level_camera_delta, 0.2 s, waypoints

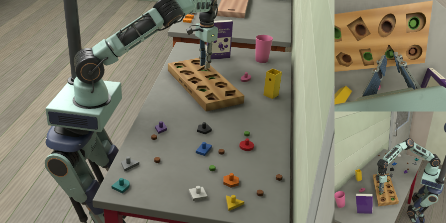R 181 969 2048, 0 100 0, -52 0 85, 26. Base. Camera 1949, 0 52 86, 100 -1 0

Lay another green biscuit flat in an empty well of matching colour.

R500485500500500500500 B500500500
